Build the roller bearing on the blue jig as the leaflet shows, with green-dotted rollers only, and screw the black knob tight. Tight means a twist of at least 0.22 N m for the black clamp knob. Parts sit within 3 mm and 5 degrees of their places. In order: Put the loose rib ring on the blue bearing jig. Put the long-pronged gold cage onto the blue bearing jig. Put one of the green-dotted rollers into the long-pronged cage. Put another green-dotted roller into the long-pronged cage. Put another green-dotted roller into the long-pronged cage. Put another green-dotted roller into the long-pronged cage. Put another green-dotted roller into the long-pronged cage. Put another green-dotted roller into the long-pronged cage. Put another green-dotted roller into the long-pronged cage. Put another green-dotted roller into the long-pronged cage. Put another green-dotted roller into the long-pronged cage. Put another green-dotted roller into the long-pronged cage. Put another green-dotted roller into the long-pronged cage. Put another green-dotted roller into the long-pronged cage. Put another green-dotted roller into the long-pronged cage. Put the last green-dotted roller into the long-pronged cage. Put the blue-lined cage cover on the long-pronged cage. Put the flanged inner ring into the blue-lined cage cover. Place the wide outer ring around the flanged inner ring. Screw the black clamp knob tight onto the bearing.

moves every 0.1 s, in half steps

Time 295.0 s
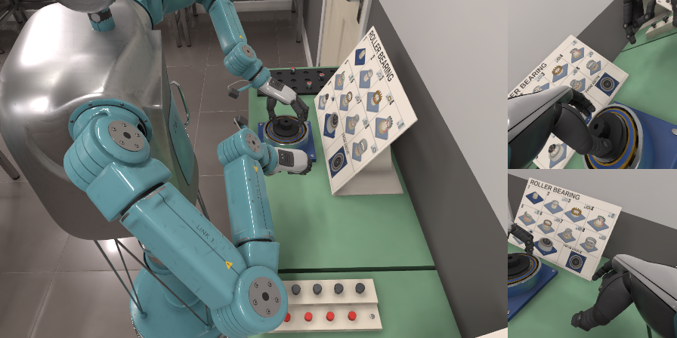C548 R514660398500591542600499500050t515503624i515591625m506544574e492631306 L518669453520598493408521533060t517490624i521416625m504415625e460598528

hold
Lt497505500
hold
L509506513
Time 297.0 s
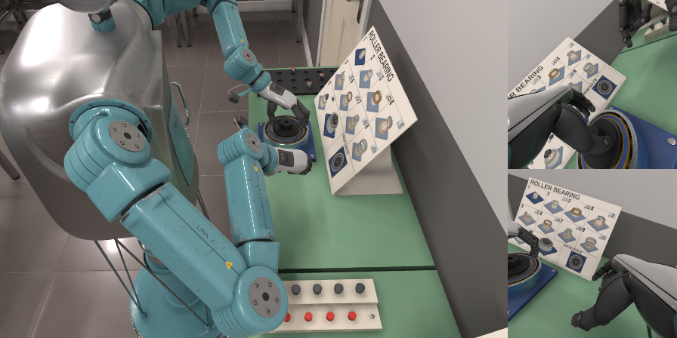C548 R514660398500591542600499500050t515503624i515591625m506544574e492631306 L518669451520598493408521533058t521488624i521416625m504415625e462599526

L525504553t497506501
L543506540t495505501
L554506522t494503500
L555508499t494501500
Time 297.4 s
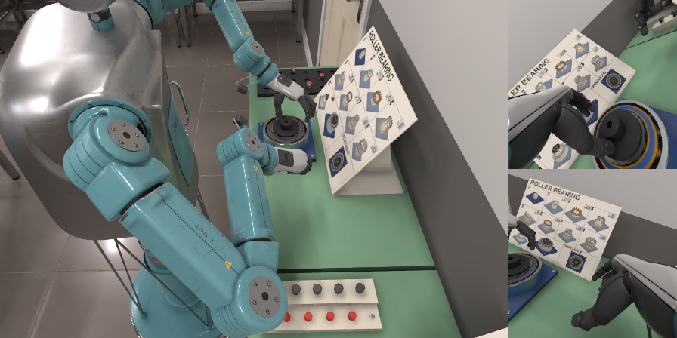C548 R514660398501591542600499500050t515503624i515591625m506544574e492631306 L525669458519598493408520533065t518496625i521416625m504415625e460596528

L552508478t495498500
L538508458t498495500e547508466
L519508446t501494500e545514463
L495508443t504494501e531518472
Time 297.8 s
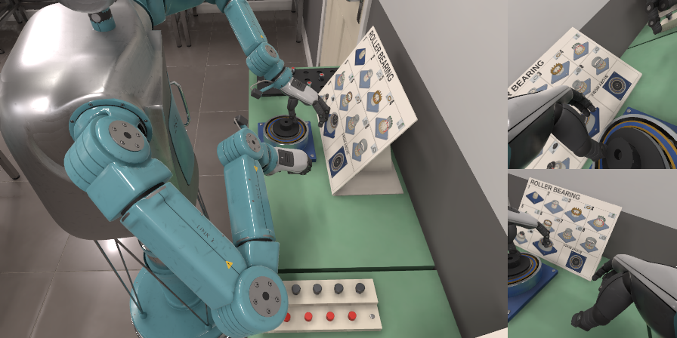C548 R514660398500591542600499500050t515503624i515591625m506544574e492631306 L533669451519598494408520534062t510493624i521416625m504415625e469596521

L475506447t506497501e518522481
L456506462t507499501e505520493
L445506480t507503500
L445506504t505503500
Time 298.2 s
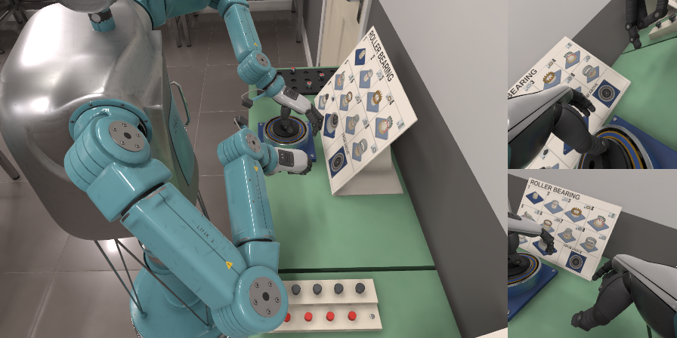C548 R514660398500591542600499500050t515503624i515591625m506544574e492631306 L525669444520598493408521534056t514487625i521416625m504415625e471599519

L449506524t505504500
L463506540t503505500
L480506553t501506500
L504506555t500506500
